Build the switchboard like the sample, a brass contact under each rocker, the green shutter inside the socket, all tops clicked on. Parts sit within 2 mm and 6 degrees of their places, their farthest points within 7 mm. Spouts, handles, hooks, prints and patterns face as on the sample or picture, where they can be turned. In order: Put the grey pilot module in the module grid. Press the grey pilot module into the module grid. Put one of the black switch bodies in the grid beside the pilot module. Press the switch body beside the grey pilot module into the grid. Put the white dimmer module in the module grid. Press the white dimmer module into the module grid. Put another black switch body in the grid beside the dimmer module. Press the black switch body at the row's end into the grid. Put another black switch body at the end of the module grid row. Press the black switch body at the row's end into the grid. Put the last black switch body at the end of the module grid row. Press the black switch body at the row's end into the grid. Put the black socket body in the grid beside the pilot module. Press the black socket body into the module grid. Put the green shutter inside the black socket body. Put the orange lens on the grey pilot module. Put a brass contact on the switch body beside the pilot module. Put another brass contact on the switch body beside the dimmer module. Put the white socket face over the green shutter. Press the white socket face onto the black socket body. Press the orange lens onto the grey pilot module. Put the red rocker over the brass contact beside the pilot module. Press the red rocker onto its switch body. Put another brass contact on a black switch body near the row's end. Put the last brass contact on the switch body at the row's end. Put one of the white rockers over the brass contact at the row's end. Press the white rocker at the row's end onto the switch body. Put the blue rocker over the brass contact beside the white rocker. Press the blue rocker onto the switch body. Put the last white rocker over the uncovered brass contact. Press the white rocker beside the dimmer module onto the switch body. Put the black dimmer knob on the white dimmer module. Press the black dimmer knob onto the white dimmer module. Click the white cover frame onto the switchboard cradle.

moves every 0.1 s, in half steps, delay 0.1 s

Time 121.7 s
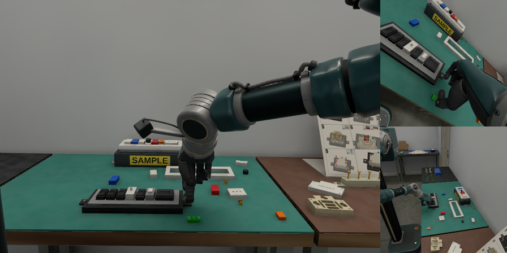C511 R501563388500600500493500600016t517524607i518567608m506543574r490540566l479539560e562485313

R515526468500496500500t500502499i500497499m500500499l500500499
R509522478t500501500i500499500m499500500
R506518487500498500500t500501499i500498499m499500500
R504512492t501505499i501496499m500500498r500500498l500501498
R501506496t500501500i500501500m501500501r500500501l500500501
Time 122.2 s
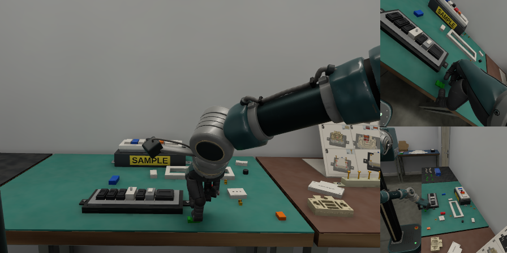C511 R504568383500600500491500600011t517527606i518565607m506543573r490540565l479539559e563483309

Rr500500501l500500501
hold
hold
R498508507
R496516514499498498500
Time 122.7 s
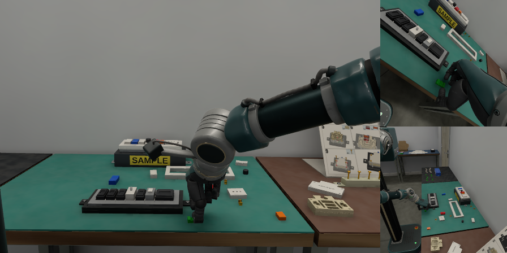C511 R504569383500600500491500600012t517527606i518567607m507543575r490540566l478539560e562484309

R497518509
R497518503500500500500
R497516499
R499514498
hold
